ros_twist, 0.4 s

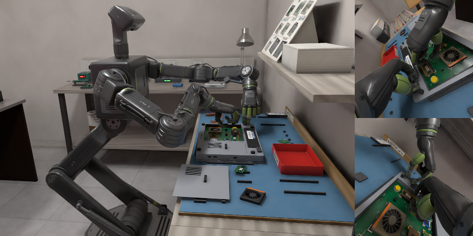R 500 -37 60, 29 2 -96, 95 16 29, 4, tips 17 33 106, 18 61 108, 6 43 75, -10 40 66, -22 39 60. L 566 6 72, -1 0 -100, -1 100 0, 8, tips 15 -35 124, 23 -58 125, 6 -58 125, -10 -40 66, -22 -39 60. Base. Camera 475 -1228 485, -16 94 -31, 99 16 -3

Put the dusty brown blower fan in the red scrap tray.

right_twist: {linear: {x: -0.021, y: 0.002, z: 0.029}, angular: {x: -0.04, y: 0.34, z: 0.27}}
right_gripper: {position: 0.004}
right_thumb: {thumb_x: 0.000, thumb_y: 0.000, thumb_z: 0.000}
right_index: {index_x: 0.000, index_y: 0.000, index_z: 0.000}
right_middle: {middle_x: 0.000, middle_y: 0.000, middle_z: 0.000}
right_ring: {ring_x: 0.000, ring_y: 0.000, ring_z: 0.000}
right_little: {little_x: 0.000, little_y: 0.000, little_z: 0.000}
left_twist: {linear: {x: 0.000, y: 0.000, z: 0.000}, angular: {x: 0.00, y: 0.00, z: 0.00}}
left_gripper: {position: 0.008}
left_thumb: {thumb_x: 0.000, thumb_y: 0.000, thumb_z: 0.000}
left_index: {index_x: 0.000, index_y: 0.000, index_z: 0.000}
left_middle: {middle_x: 0.000, middle_y: 0.000, middle_z: 0.000}
left_ring: {ring_x: 0.000, ring_y: 0.000, ring_z: 0.000}
left_little: {little_x: 0.000, little_y: 0.000, little_z: 0.000}
cmd_vel: {linear: {x: 0.000, y: 0.000}, angular: {z: 0.000}}
